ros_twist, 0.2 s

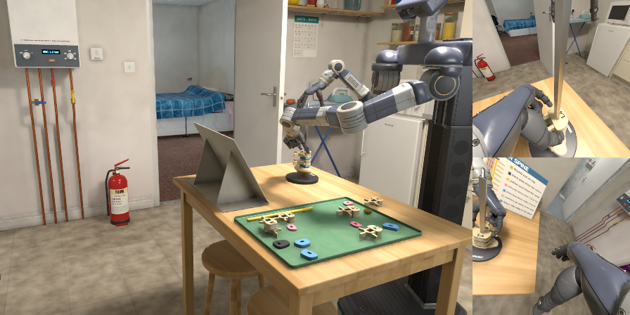R 352 -423 1038, 0 0 -100, 100 0 0, 96, tips 15 -12 123, 21 106 124, 4 106 125, -13 107 122, -28 104 102. L 433 -196 884, -55 -14 -82, -25 97 1, 36, tips 15 -12 125, 15 -81 126, 6 -45 63, -10 -43 56, -22 -42 50. Base. Camera 822 1497 1275, -5 -97 -25, -100 5 1

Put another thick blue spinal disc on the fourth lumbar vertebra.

right_twist: {linear: {x: 0.000, y: 0.000, z: 0.000}, angular: {x: 0.00, y: 0.00, z: 0.00}}
right_gripper: {position: 0.096}
right_thumb: {thumb_x: 0.000, thumb_y: 0.000, thumb_z: 0.000}
right_index: {index_x: 0.000, index_y: 0.000, index_z: 0.000}
right_middle: {middle_x: 0.000, middle_y: 0.000, middle_z: 0.000}
right_ring: {ring_x: 0.000, ring_y: 0.000, ring_z: 0.000}
right_little: {little_x: 0.000, little_y: 0.000, little_z: 0.000}
left_twist: {linear: {x: 0.064, y: 0.116, z: 0.058}, angular: {x: 0.00, y: 0.00, z: 0.00}}
left_gripper: {position: 0.044}
left_thumb: {thumb_x: 0.000, thumb_y: 0.019, thumb_z: 0.000}
left_index: {index_x: 0.000, index_y: -0.018, index_z: 0.000}
left_middle: {middle_x: 0.000, middle_y: 0.003, middle_z: 0.029}
left_ring: {ring_x: 0.002, ring_y: 0.013, ring_z: 0.021}
left_little: {little_x: -0.002, little_y: 0.005, little_z: 0.016}
cmd_vel: {linear: {x: 0.000, y: 0.000}, angular: {z: 0.00}}
